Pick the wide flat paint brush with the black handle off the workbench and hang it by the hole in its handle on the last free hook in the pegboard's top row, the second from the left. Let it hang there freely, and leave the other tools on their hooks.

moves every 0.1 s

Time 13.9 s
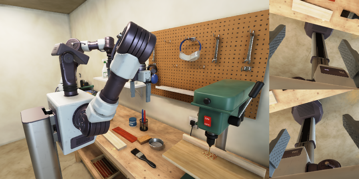C514 R506559417500600500565500424104e501495356 L458551514500600500565500424104e401488490

R499499499 L499500499
L501506496500503499500
L506516491500507498500e491506516
R498500500 L512529486500512496500e489512527
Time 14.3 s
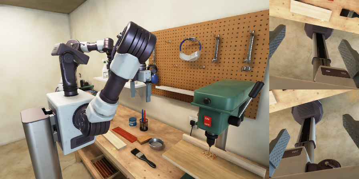C514 R507559417500600500565500424104e501495356 L460555511501600500560499420104e399489493

L518540481500516495500e492518535
L521545477500518493500e498523539
L522547475500519493500e505525537
L522547474499520493500e510525532
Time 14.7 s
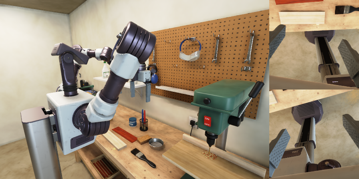C514 R506559418500600500565500424104e501495356 L468574503509600499537496407104e398498507

L522547474499520493500e516522526
L522547474499519493500e520521521
L522547474500519493500
L522547474500520493500
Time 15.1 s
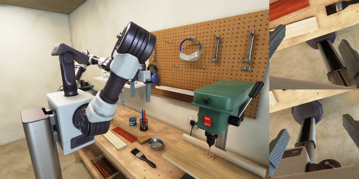C514 R506559417500600500565500424104e501495356 L478593492517598495511493401104e406506515

L522547473500520493500
L522548474499520493500
L522547474499520493500e535526509
L521548474500520493500e537528506
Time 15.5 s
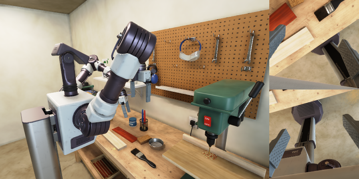C514 R507559418500600500565500424104e501495356 L487612482523597489482493402104e420516519

L521547474500520493500e538531504
L521548474500520493500e538536504
L521547474500519493474e537538502
L520550475500519493500e536542501
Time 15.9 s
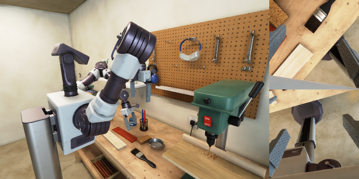C514 R507559417500600500565500424104e501495356 L495632471527594481456495410099e435529520

L519551476500519493500e534545500
L518552478500519494500e530548500
L516553479499518494500e527549497
L513552481499516495500
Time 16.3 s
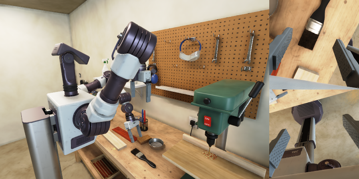C514 R507559417500600500565500424104e501495356 L503653462529592473435498424078e448547519

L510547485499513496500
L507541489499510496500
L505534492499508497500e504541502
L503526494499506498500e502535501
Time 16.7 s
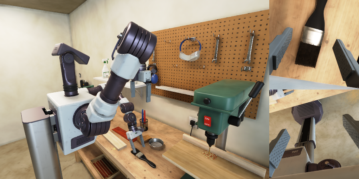C514 R507559417500600500565500424104e501495356 L506669457528590467425499434078e453564518

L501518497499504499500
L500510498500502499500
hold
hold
